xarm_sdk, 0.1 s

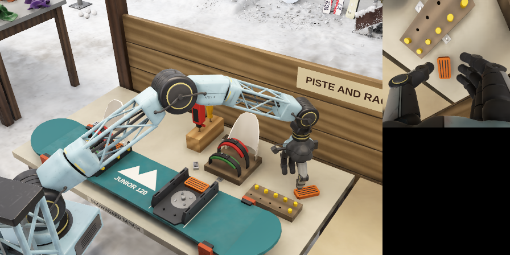R 652 -642 91, -2 1 -100, 88 47 -1, 57, tips 0 -41 176, 30 39 178, 0 39 178, -30 39 178. Base. Camera -652 -810 1239, 75 33 -58, 36 -93 -6
arm.set_servo_cartesian([652.3, -641.6, 90.7, -179.5, -1.0, 118.2])
arm.set_gripper_position(320)
arm.move_thumb(0.0, -41.5, 175.7)
arm.move_index(30.3, 39.3, 178.3)
arm.move_middle(0.0, 39.1, 178.2)
arm.move_ring(-30.3, 39.3, 178.2)
base.move(0.0, 0.0, 0.0)

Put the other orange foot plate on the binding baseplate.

arm.set_servo_cartesian([666.8, -676.2, 79.3, -179.8, -0.5, 122.7])
arm.set_gripper_position(323)
arm.move_thumb(0.0, -41.3, 175.8)
arm.move_index(30.3, 39.1, 178.2)
arm.move_middle(0.0, 39.2, 178.1)
arm.move_ring(-30.3, 39.1, 178.1)
